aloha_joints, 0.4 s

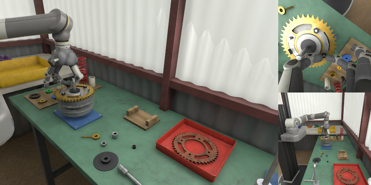R joints -94 90 -100 124 42 121 163, 425 226 884, 0 0 -100, -57 82 0, 6, tips 0 -17 159, 30 95 176, 0 12 161, -30 95 176. Torso joints 705. Base. Camera 140 -581 1243, 61 66 -44, 75 -66 5
[-1.646, 1.562, -1.747, 2.167, 0.732, 2.120, 2.853, 0.04, 0.000, -0.017, 0.159, 0.030, 0.095, 0.176, 0.000, 0.012, 0.161, -0.030, 0.095, 0.176, 0.705, 0.000, 0.000, 0.000]

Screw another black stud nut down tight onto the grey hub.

[-1.653, 1.551, -1.726, 2.175, 0.758, 2.079, 2.691, 0.09, 0.000, -0.021, 0.158, 0.030, 0.096, 0.176, 0.000, 0.016, 0.160, -0.030, 0.096, 0.175, 0.711, 0.000, 0.000, 0.000]
